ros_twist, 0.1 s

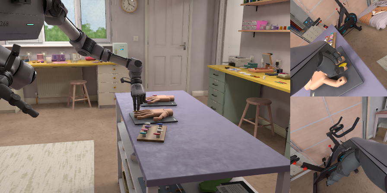R 390 -374 295, 78 -10 -62, -17 -98 -5, 96, tips 15 -12 123, 26 105 124, 5 106 125, -16 106 122, -40 102 103. L 325 557 60, 3 -4 -100, -48 87 -4, 19, tips 15 -30 124, 22 -64 125, 5 -63 125, -11 -40 65, -27 -38 58. Base. Camera 843 -793 489, -31 92 -24, 95 32 0

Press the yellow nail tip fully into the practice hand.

right_twist: {linear: {x: 0.000, y: 0.000, z: 0.000}, angular: {x: 0.00, y: 0.00, z: 0.00}}
right_gripper: {position: 0.096}
right_thumb: {thumb_x: 0.000, thumb_y: 0.000, thumb_z: 0.000}
right_index: {index_x: 0.000, index_y: 0.000, index_z: 0.000}
right_middle: {middle_x: 0.000, middle_y: 0.000, middle_z: 0.000}
right_ring: {ring_x: 0.000, ring_y: 0.000, ring_z: 0.000}
right_little: {little_x: 0.000, little_y: 0.000, little_z: 0.000}
left_twist: {linear: {x: 0.006, y: 0.011, z: 0.008}, angular: {x: 0.10, y: 0.11, z: 0.14}}
left_gripper: {position: 0.010}
left_thumb: {thumb_x: 0.000, thumb_y: 0.000, thumb_z: 0.000}
left_index: {index_x: -0.005, index_y: 0.017, index_z: 0.003}
left_middle: {middle_x: 0.000, middle_y: 0.000, middle_z: 0.000}
left_ring: {ring_x: 0.000, ring_y: 0.000, ring_z: 0.000}
left_little: {little_x: 0.000, little_y: 0.000, little_z: 0.000}
cmd_vel: {linear: {x: 0.000, y: 0.000}, angular: {z: 0.00}}
